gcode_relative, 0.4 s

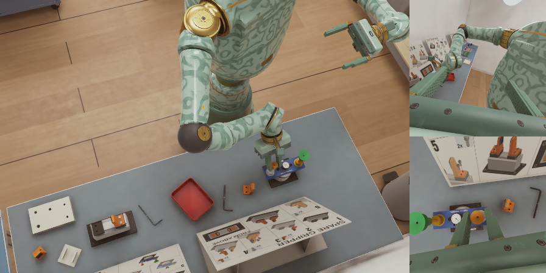R 421 -241 1019, 47 -15 -87, -32 -95 0, 27. L 326 65 1299, -37 -93 -7, -93 36 9, 110. Base. Camera 530 -770 2288, -25 31 -92, 69 72 5

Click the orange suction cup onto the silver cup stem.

T1 G91 G1 X-0.3 Y-0.4 Z10.5 A0.0 B0.0 C0.0 S36.0
